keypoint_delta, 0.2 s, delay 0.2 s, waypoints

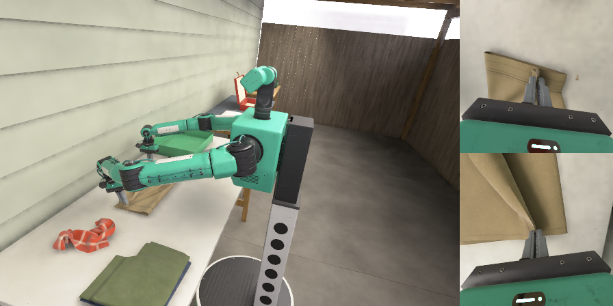R -439 806 1584, 9 100 -3, -96 10 26, 2. L -449 817 1138, 39 92 -10, -88 40 25, 5. Base. Camera 845, 4 40 92, 100 -10 0

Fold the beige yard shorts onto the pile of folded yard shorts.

R494509502494501503503500501 L498506502504498498496501500 B501500500
